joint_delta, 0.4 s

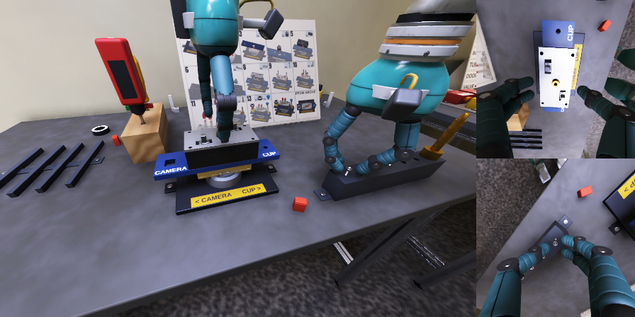R joints 67 59 -62 115 79 -89 8, 398 -186 64, -1 0 -100, 50 87 0, 16, tips 0 -17 145, 12 16 147, -12 16 146. L joints 113 38 -102 98 -73 66 -89, 429 29 126, 0 2 -100, -97 -25 -1, 65, tips 0 42 142, 12 -41 143, -12 -41 142. Torso joints 483. Base. Head 0 38. Camera 195 0 232, 79 0 -61, 0 -100 0

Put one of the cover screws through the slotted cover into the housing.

R499500499501498501501495t500503500i500496499m500500500 L500500500500500500500499t500499499i500500500m500499501 B500500500
